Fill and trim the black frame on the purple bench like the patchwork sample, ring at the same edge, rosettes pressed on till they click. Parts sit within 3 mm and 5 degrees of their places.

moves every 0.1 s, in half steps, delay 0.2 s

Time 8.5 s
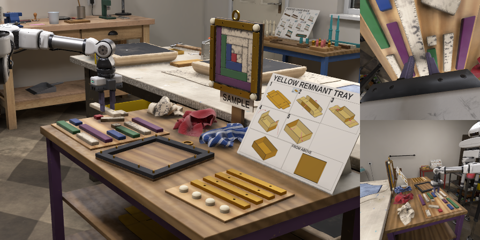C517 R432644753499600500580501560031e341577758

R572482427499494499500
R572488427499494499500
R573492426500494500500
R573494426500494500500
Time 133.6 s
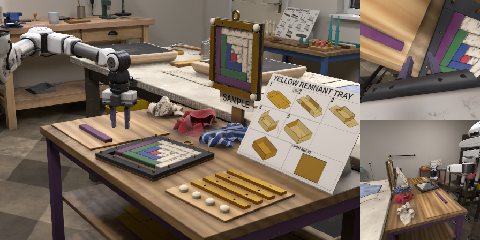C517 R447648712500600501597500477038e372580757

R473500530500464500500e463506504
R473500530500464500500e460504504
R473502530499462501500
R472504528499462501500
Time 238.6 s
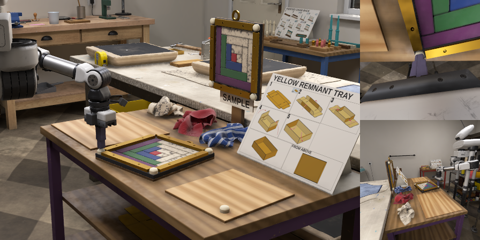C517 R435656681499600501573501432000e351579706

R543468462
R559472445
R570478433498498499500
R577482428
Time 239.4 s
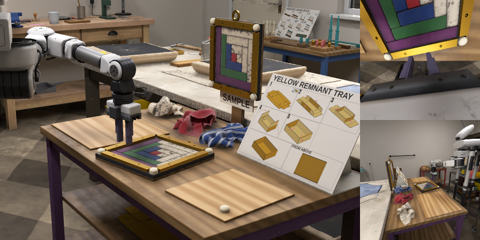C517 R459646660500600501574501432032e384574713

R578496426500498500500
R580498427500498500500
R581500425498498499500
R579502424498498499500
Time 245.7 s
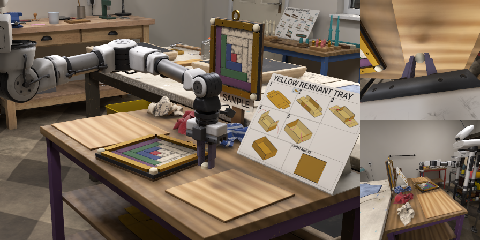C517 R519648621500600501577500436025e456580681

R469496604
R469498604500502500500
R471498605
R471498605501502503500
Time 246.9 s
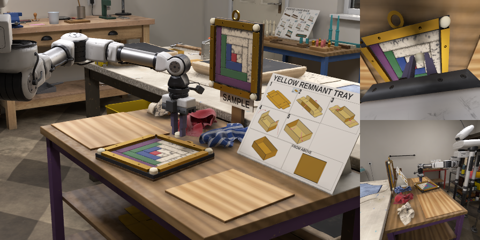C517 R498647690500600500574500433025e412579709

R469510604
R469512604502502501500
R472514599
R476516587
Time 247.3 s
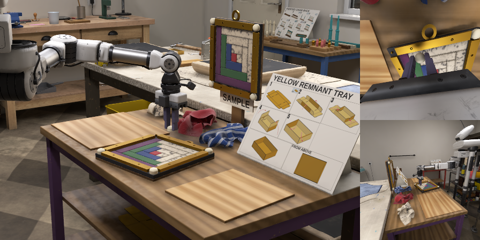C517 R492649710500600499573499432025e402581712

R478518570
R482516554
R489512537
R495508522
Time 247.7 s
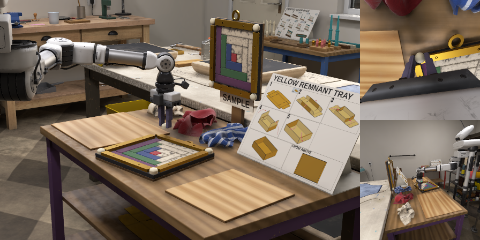C517 R486653730500600500573500432025e399583713

R497506510
R499502502
hold
hold
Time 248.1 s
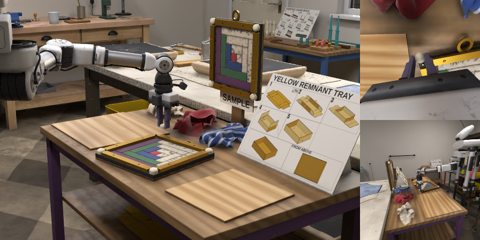C517 R485654735500600500573500432025e398585713

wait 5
R496500495
R491500491
R487502486
R484502483
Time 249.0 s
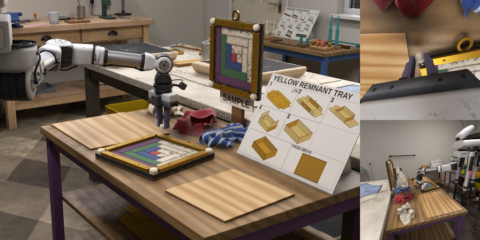C517 R484654734500600500573500432025e398584713

R483502482500502500500
R484502483
R485504485
R487506486500500500500
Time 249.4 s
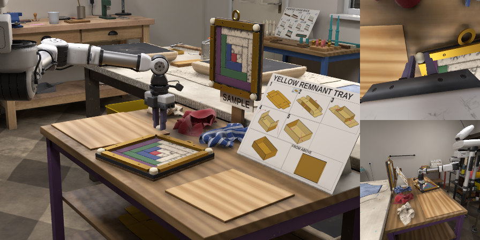C517 R481655730500600500572501431025e394584713

R491508491
R497508496
R500508500
R500508500
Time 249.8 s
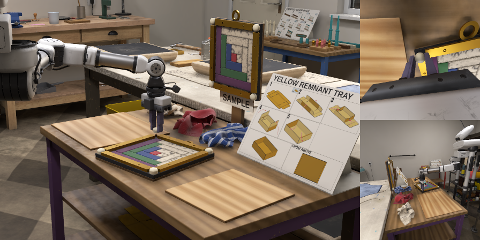C517 R478656728500600501572500431025e391584713

R500506500
R500506500
R500506500
R500506500
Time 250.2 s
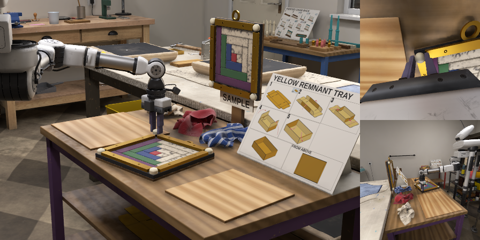C517 R478657728500600500572500431025e391585713

hold
hold
hold
R500500500501500498510
R500500500501500498508
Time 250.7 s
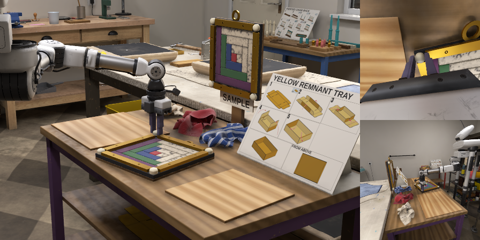C517 R478658728500600500572500431025e391585713

R500498500500500500500
hold
R500500500
hold
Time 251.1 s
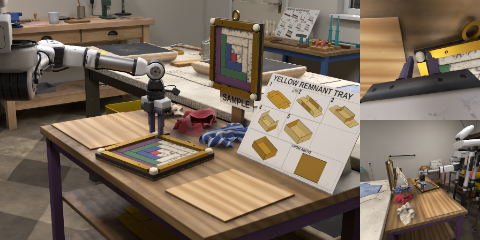C517 R478658728500600501572500431034e390585713

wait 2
R500492500
R500486500500500500481
R500486500
R500490500
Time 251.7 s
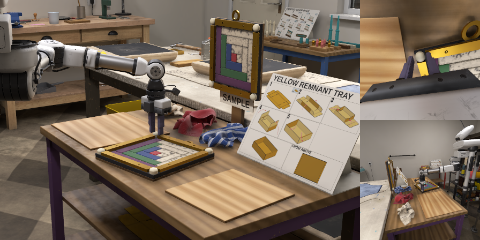C517 R478658728500600501572500431033e390585713

R500494500
hold
R500500500500500500480
R500500500
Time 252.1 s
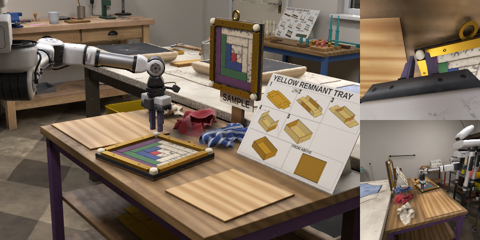C517 R478655728500600501572500431021e390584713

hold
hold
hold
R500504500
R500508500
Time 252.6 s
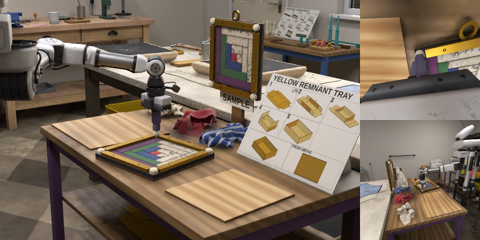C517 R478655728500600501572500431000e390584713

R500512500
R500514500
R500516500
R500522500
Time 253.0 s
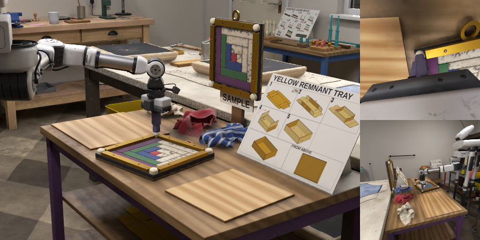C517 R478657728500600501572500431000e390584713

R500528500
R500534500
R500540500
R500546500
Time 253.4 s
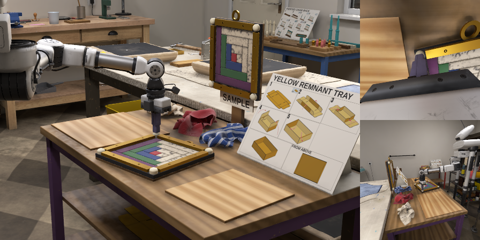C517 R478657728501600501572500431000e390585713

hold
hold
R500536500
R500524500
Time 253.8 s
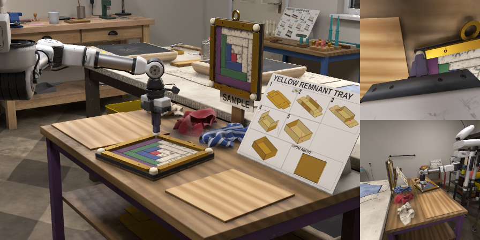C517 R478657728501600501572500431000e391585713

R500512500
R500502500
R500494500
R500482500
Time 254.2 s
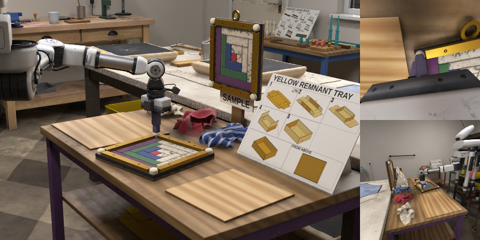C517 R478657728500600501572500431000e390585713

R500464500
R499448497500500500540
R498432483500500500540
R496422469500500500540
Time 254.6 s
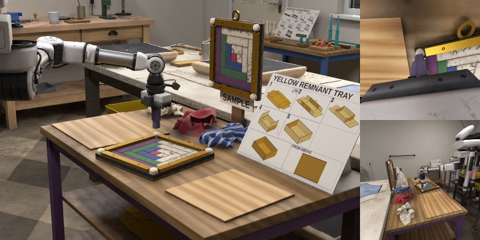C517 R478653728500600501572500431000e390582713

R492420448500500500540
R489428428500500500540
R488442412499500502540
R488454405497500501540
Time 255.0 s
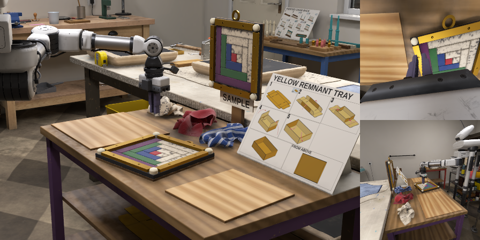C517 R477635719500600501573501431017e387573712

R486466399497500501540
R485476397498500499540
R487486398498500499540
R487492407497500501528
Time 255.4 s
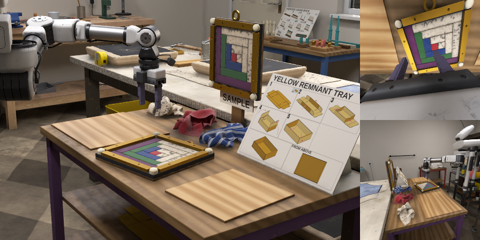C517 R474626697500600501572501431075e385566711

R490496422
R493500442
R494500460
R497500476
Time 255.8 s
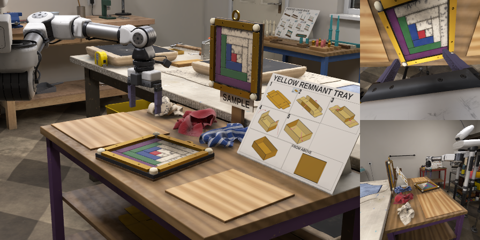C517 R472624680500600500572500431110e386562710

R499500488
hold
hold
hold
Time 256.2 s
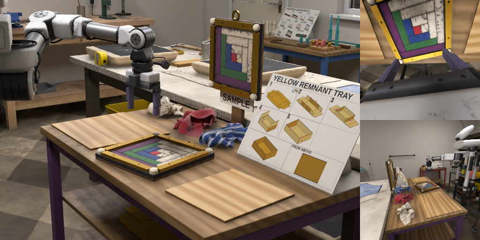C517 R471624674500600500573500431110e388561709

hold
hold
hold
hold
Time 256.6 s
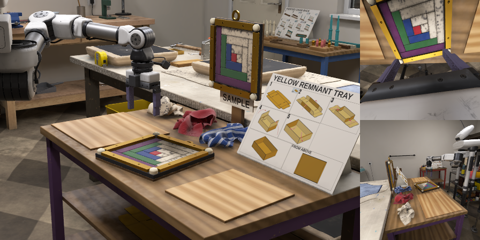C517 R471624674500600500573500431110e388561709

hold
hold
hold
hold
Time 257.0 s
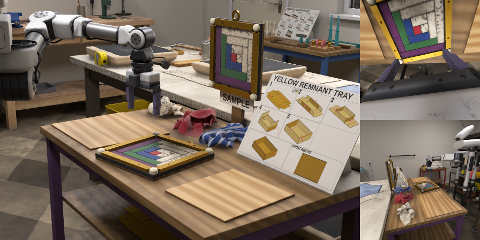C517 R471624674500600500573500431110e388561709

done
